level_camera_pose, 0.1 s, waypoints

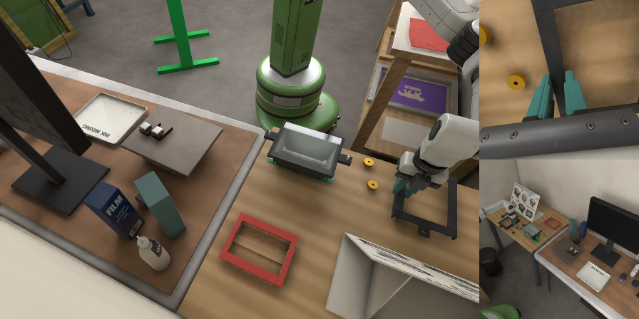R 419 653 356, 0 100 0, 91 0 -41, 20. Base. Camera 692, -2 81 58, 100 3 0
R605663339500600500591500459020 B500500500

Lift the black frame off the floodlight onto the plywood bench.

R605667339500600500591500458000
